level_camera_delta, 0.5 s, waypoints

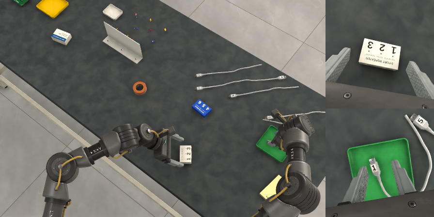R 299 1631 697, -27 94 21, 60 -1 80, 40. L -67 1633 656, 65 76 -2, -3 0 -100, 96. Camera 1671, -7 89 46, 100 8 0

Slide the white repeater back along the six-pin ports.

R437435486501483506521 L447397500500500500500
